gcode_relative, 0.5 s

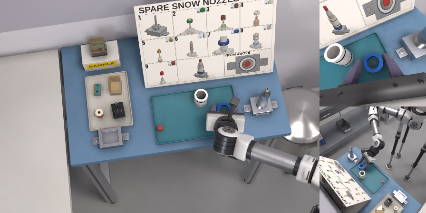R 736 -160 886, 64 -25 -72, -36 -93 0, 54. Camera 218 137 2465, 35 -6 -94, -28 -96 -4

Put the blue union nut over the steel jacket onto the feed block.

G91 G1 X0.0 Y-0.5 Z-2.9 A0.2 B0.1 C0.0 S54.2
